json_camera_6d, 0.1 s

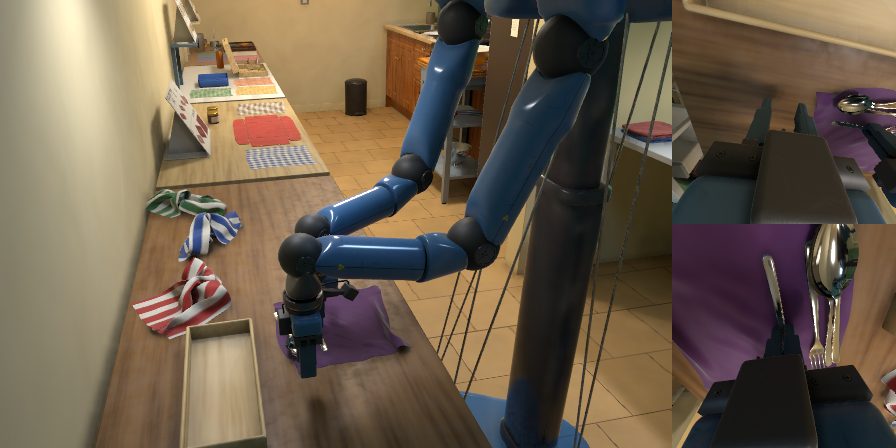R -45 218 1248, 1 91 42, -97 11 -22, 7. L -54 255 1027, 2 91 42, -20 -41 89, 35. Base. Camera 1540, -2 -91 -42
{"right": {"position": [-0.045, 0.218, 1.248], "rotation": [0.248, 0.404, -0.880, -0.969, 0.115, -0.220], "gripper": 0.007}, "left": {"position": [-0.054, 0.255, 1.027], "rotation": [-0.979, 0.102, -0.174, -0.201, -0.410, 0.890], "gripper": 0.035}, "base": [0.000, 0.000, 0.000]}

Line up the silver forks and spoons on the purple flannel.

{"right": {"position": [-0.045, 0.219, 1.248], "rotation": [0.248, 0.404, -0.881, -0.969, 0.114, -0.220], "gripper": 0.022}, "left": {"position": [-0.054, 0.255, 1.027], "rotation": [-0.979, 0.102, -0.174, -0.201, -0.410, 0.890], "gripper": 0.035}, "base": [0.000, 0.000, 0.000]}
